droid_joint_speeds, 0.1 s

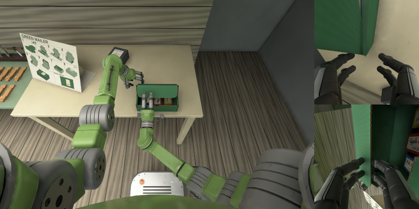R joints -49 -5 12 69 -98 -65 -46, 538 49 956, 98 -1 21, 21 0 -98, 3, tips 18 -12 146, 18 7 146, -18 7 147, -18 -12 147. L joints 2 22 41 27 46 -86 -66, 695 132 890, 32 -33 -89, 0 94 -35, 56, tips 18 35 146, 18 -36 146, -18 -35 146, -18 35 147. Torso joints 758. Base. Head 0 59. Camera 98 0 1591, 51 0 -86, 0 -100 0

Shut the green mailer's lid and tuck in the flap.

[0.03, 0.01, 0.02, -0.02, 0.10, 0.12, -0.12, 0.97, 0.000, -0.010, -0.002, 0.000, 0.011, 0.000, 0.000, 0.000, 0.000, 0.000, -0.011, -0.002, 0.00, 0.00, 0.00, 0.00, 0.00, 0.00, 0.00, 0.56, 0.000, 0.000, 0.000, 0.000, 0.000, 0.000, 0.000, 0.000, 0.000, 0.000, 0.000, 0.000, 0.000, 0.000, 0.000, 0.00, 0.00, 0.00]
